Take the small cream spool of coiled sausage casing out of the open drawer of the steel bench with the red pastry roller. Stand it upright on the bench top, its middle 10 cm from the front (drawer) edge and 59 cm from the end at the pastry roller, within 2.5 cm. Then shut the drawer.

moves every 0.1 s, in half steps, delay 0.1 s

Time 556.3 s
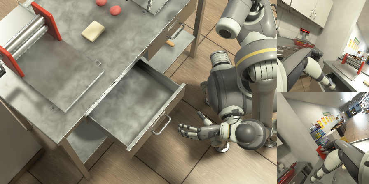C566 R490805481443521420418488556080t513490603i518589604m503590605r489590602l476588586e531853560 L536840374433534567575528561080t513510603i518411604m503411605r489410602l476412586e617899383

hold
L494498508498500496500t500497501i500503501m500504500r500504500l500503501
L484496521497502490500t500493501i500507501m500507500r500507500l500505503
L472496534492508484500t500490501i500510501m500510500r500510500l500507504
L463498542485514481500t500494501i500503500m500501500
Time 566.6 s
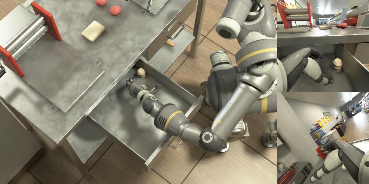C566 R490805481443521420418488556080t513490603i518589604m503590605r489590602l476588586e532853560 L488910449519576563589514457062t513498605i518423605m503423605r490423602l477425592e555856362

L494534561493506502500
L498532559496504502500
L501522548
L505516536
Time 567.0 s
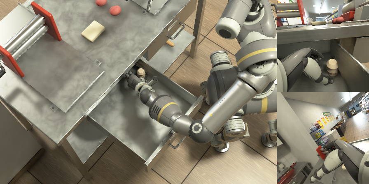C566 R490805481443521420418488556080t513490603i518589604m503590605r489590602l476588586e531853560 L487917461520578560587513453062t513498605i518423605m503423605r490423602l477425592e547858370

L505510529
L505508524
L503504512
hold
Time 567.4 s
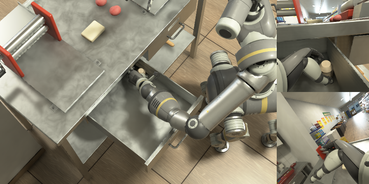C566 R490805481443521420418488556080t513490603i518589604m503590605r489590602l476588586e532853560 L488918466520578560588513454062t513498605i518423605m503423605r490423602l477425592e545858373

hold
Lt500499500i500502500m500502500r500502500l500501500
Lt500496500i500505500m500506500r500506500l500505500
Lt500493500i500509500m500509500r500509500l500508500
Lt500490500i500510500m500511500r500511500l499508499
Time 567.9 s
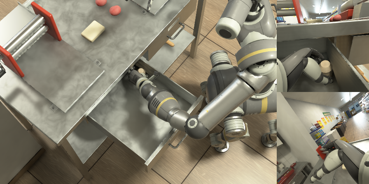C566 R490805481443521420418488556080t513490603i518589604m503590605r489590602l476588586e532853560 L488918466520578560588513453053t513494605i518428605m503428605r490428602l478431593e545858373

Lt500490500i500511500m500511500r500511500
Lt500490500i500511500m500511500r500511500l499505499
Lt500490500i500505500m500505500r500505500l500502500
Lt500501500i500501500m500501500r500505500l500504500
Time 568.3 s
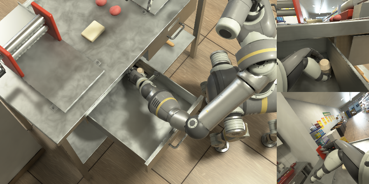C566 R490805481443521420418488556080t513490603i518589604m503590605r489590602l476588586e532853560 L488918466520578560588513453035t513487605i518439606m503438606r490440602l477438592e545858373

Lt500493499i500503499m500502499r500503500l500504500
Lt500487497i500507498m500504498
Lt501481496i500509498m500506498
hold
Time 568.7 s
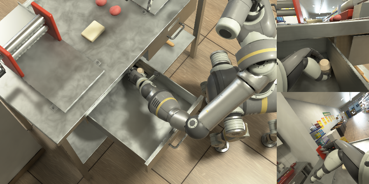C566 R490805481443521420418488556080t513490603i518589604m503590605r489590602l476588586e532853560 L488918466520578560588513453033t513485605i518439605m503438605r490443602l477442592e545858373

Lt500482496i500511498m500508498r500503500l500502500
hold
Li499511498
L500498497i499510498
L498492483
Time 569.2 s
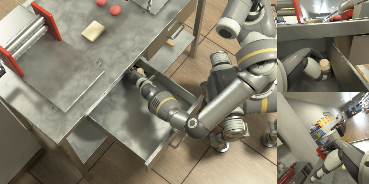C566 R490805481443521420418488556080t513490603i518589604m503590605r489590602l476588586e532853560 L488918466520578560588513453032t513484605i518440605m503438605r490446602l477444592e545858373

L497482468
L505468451
L512458444500496500500e525462451
L520450455500492500500
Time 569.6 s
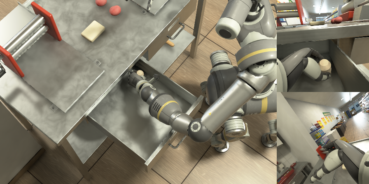C566 R490805481443521420418488556080t513490603i518589604m503590605r489590602l476588586e532853560 L489914458520578560588513454032t513485605i517440605m503438605r490446602l477444592e550854365

L526446469500488500500e509426459
L530444480500486500500e520448460
L526434492501484498500e538496463
L519424505501480498500e542530474
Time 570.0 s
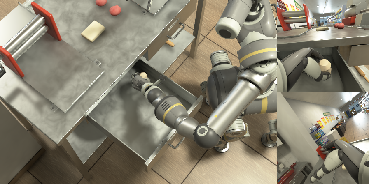C566 R490805481443521420418488556080t513490603i518589604m503590605r489590602l476588586e531853560 L494902452514578561591513462032t513485605i517440605m503438605r490446602l477444592e554845357

L508416519500476500500e527530491
L499410534500472500500
L488408549500470500500
L478416561500468500500
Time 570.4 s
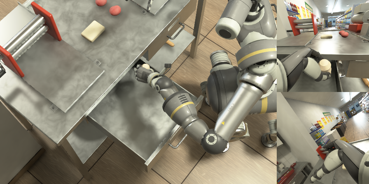C566 R491805481443521420418488556080t513490603i518589604m503590605r489590602l476588586e532853560 L495883457503578563597513479032t513485605i517440605m503438605r490446602l477444592e556850358

L470428573500470500500e435510566
L467440580500470500500e424504583
L463454588500470500500e423504597
L461472594500472500500e431510611
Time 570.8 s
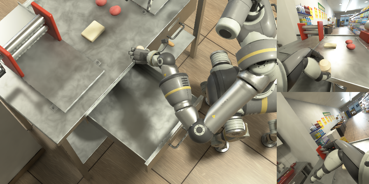C566 R490805481443521420418488556080t513490603i518589604m503590605r489590602l476588586e531853560 L488869473489578562599513502032t513485605i517440605m503438605r490446602l477444592e541852375

L463492595500476500500e445512612
L469516587500478500500e461518604
L478532566499484502500e478522579
L487538538e492522544
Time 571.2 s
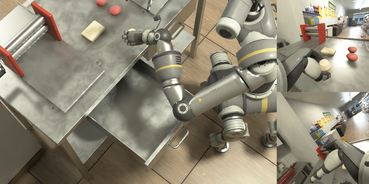C566 R490805481443521420418488556080t513490603i518589604m503590605r489590602l476588586e532853560 L480869492478578559597513519032t513485605i517440605m503438605r490446602l477444592e532856396

L493528515e501514516
L499512504
hold
hold
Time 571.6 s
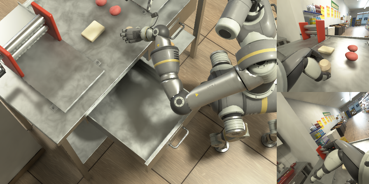C566 R490805481443521420418488556080t513490603i518589604m503590605r489590602l476588586e531853560 L479873495477578558597514520032t513485605i517440605m503438605r490446602l477444592e532857398

hold
hold
L500512500
L498526499
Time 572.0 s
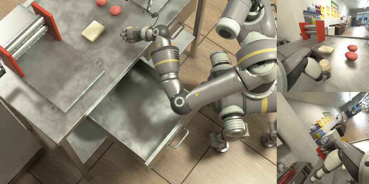C566 R490805481443521420418488556080t513490603i518589604m503590605r489590602l476588586e532853560 L479874495477578558597514520032t513485605i517440605m503438605r490446602l477444592e532858398

L500530497
L500524497
L500518500
L500514500t501486497i500507498m500505499
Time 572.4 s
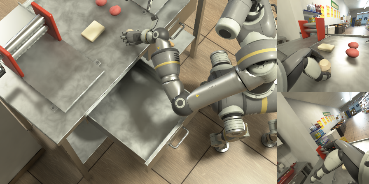C566 R490805481443521420418488556080t513490603i518589604m503590605r489590602l476588586e531853560 L479879495477578558597514520032t513485605i517440605m503438605r490446602l477444592e534861398

Lt500495500i500502500m500502500
Lt500501500i500499500m500499500r500499500
Ll500499500
L500502500t499500500m500499500r500498500l500498500
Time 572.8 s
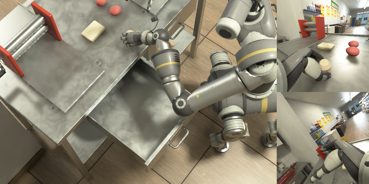C566 R490805481443521420418488556080t513490603i518589604m503590605r489590602l476588586e531853560 L479880495477578558597514520036t513486605i518438606m503437605r490445602l477444592e534861398

Lt499500500i500499500m500499500r500498500
Lt499503500i500497500m500497500r500496500l500496500
Lt499506500i500492500m500493500r500492500l500491500
Lt499509499i500490500m500491500r500486500l500486500
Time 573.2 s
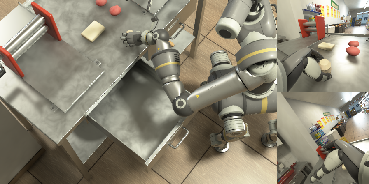C566 R490805481443521420418488556080t513490603i518589604m503590605r489590602l476588586e531853560 L479881495477578558597513520040t513488605i518436605m503435605r489442602l477441592e534862398

Lt500505500i500493500m500495500l500490500
Lt500502500i500497500r500492500
Lt500499500l500497500
Lt500499500r500498500
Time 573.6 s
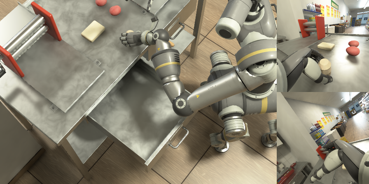C566 R490805481443521420418488556080t513490603i518589604m503590605r489590602l476588586e531853560 L479881495477578558597514520053t512494605i518428606m503428605r489429602l477427592e534862398

hold
hold
L504486488
L511472473e501482473
L515464457500498500500e504478458
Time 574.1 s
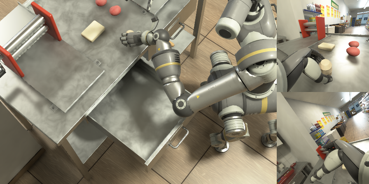C566 R490805481443521420418488556080t513490603i518589604m503590605r489590602l476588586e531853560 L480878492477578558597514520052t512493605i518428606m503428605r489428602l477426592e534860395

L521468443e513482447
L525480424498496499500e525488431
L531492406497494500500e537492418
L536500399497494500500e549494412
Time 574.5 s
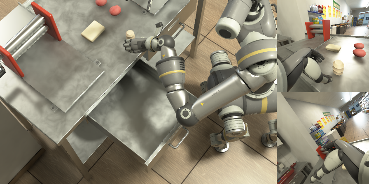C566 R490805481443521420418488556080t513490603i518589604m503590605r489590602l476588586e532853560 L485873476475578557596514523052t512493605i518428606m503428605r489428602l477426592e539857381

L537506398497494500500e557492412
L536508399497492500500e563488414
L536510399496492499500e570484418
L536510399494492501500e578480421
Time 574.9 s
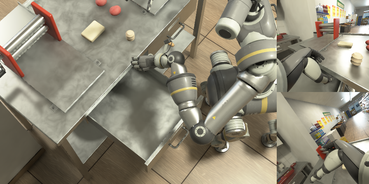C566 R490805481443521420418488556080t513490603i518589604m503590605r489590602l476588586e531853560 L493875454472580554595515528052t512493605i518428606m503428605r489428602l477426592e553855362

L539512399494492501500e585476424
L539514399496492499500e590470428
L537514398497492500500e596464433
L539514399497492500500
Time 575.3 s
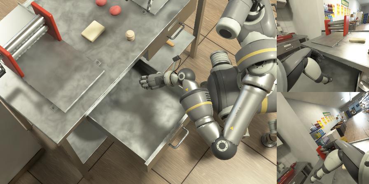C566 R490805481443521420418488556080t513490603i518589604m503590605r489590602l476588586e532853560 L501877433468581549593516533052t512493605i518428606m503428605r489428602l477426592e572848347

L538512401496492499500
L538514401496492499500
L538516401496492502500
L539520399496492502500
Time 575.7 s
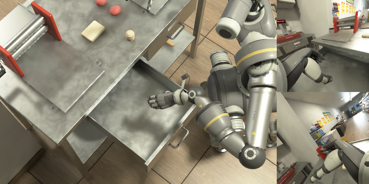C566 R490805481443521420418488556080t513490603i518589604m503590605r489590602l476588586e532853560 L509880411465582545591518538052t512493605i518428606m503428605r489428602l477426592e594838338

L539520399496492499500
L538522401496492499500
L535526401497492500500
L533530400497492500500
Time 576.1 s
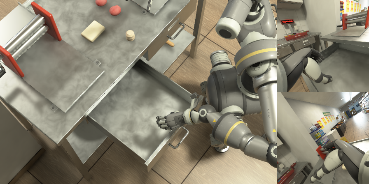C566 R490805481443521420418488556080t513490603i518589604m503590605r489590602l476588586e532853560 L517885390462583540588519543052t512493605i518428606m503428605r489428602l477426592e612823336

L532534401496492499500e552464507
L525542404496494499500
L517550408496494502500
L506566416497494500500
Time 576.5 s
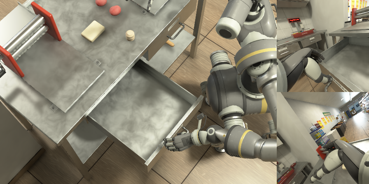C566 R490805481443521420418488556080t513490603i518589604m503590605r489590602l476588586e532853560 L523894369460584536586521546052t512493605i518428606m503428605r489428602l477426592e620819337

L494574428497494500500
L480578450
L471572473
L470554493
